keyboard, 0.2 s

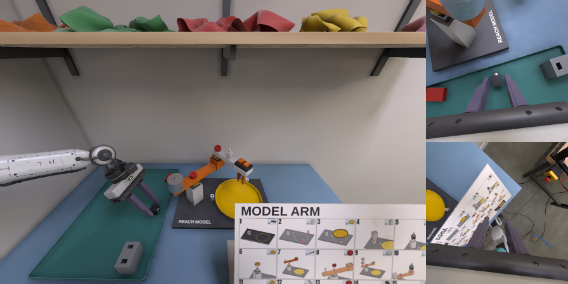R 368 207 65, 0 100 -1, 52 -1 -86, 40. L -229 498 322, 43 90 -8, -18 0 -98, 40. Base. Camera 530, 0 54 84, 100 0 0

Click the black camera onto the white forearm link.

L> x40
